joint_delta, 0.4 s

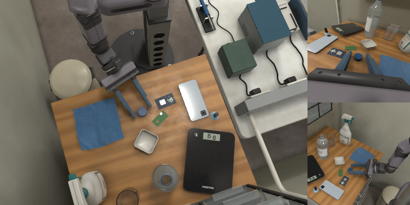R joints -72 49 126 -44 -60 5, 55 519 26, -37 82 -44, 91 41 0, 57. Torso joints 853. Camera 47 695 987, -4 -20 -98, -98 18 1

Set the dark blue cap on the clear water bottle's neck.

R484526478525492491500
